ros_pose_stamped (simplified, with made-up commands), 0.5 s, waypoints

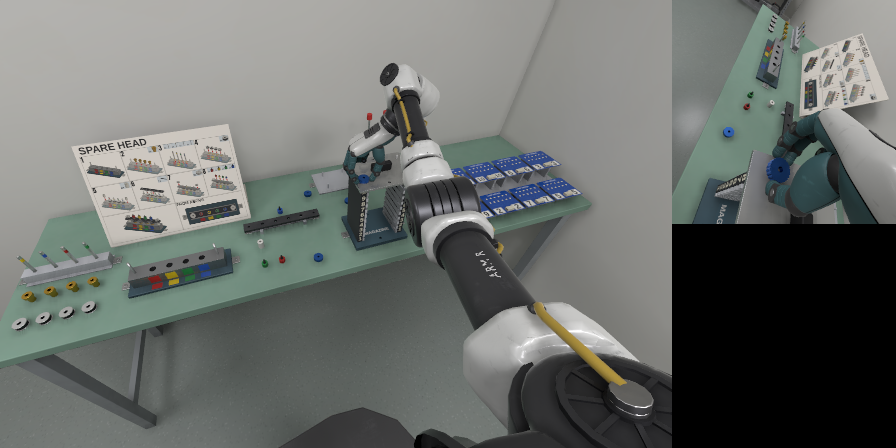R 587 -398 244, 0 0 -100, 40 92 0, 24, tips 15 25 124, 24 65 125, 7 64 126, -10 40 66, -21 39 59. Base. Head -28 45. Camera 68 -43 713, 62 -33 -71, -47 -88 0
pose: {position: {x: 0.5875, y: -0.3978, z: 0.2443}, orientation: {x: 0.206, y: 0.979, z: 0.002, w: 0.002}}
gripper: {position: 0.0240}
thumb: {thumb_x: 0.0152, thumb_y: 0.0252, thumb_z: 0.1243}
index: {index_x: 0.0240, index_y: 0.0648, index_z: 0.1251}
middle: {middle_x: 0.0065, middle_y: 0.0637, middle_z: 0.1257}
ring: {ring_x: -0.0095, ring_y: 0.0402, ring_z: 0.0658}
little: {little_x: -0.0212, little_y: 0.0386, little_z: 0.0591}
base: {forward: 0.0000, left: 0.0000, turn_left: 0.000}
head: {pan: -0.487, tilt: 0.786}

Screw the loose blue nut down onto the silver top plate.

pose: {position: {x: 0.5856, y: -0.3977, z: 0.2447}, orientation: {x: 0.508, y: 0.861, z: 0.000, w: 0.001}}
gripper: {position: 0.0072}
thumb: {thumb_x: 0.0162, thumb_y: 0.0361, thumb_z: 0.1222}
index: {index_x: 0.0232, index_y: 0.0591, index_z: 0.1244}
middle: {middle_x: 0.0056, middle_y: 0.0572, middle_z: 0.1236}
ring: {ring_x: -0.0095, ring_y: 0.0402, ring_z: 0.0628}
little: {little_x: -0.0212, little_y: 0.0396, little_z: 0.0571}
base: {forward: 0.0001, left: 0.0000, turn_left: 0.000}
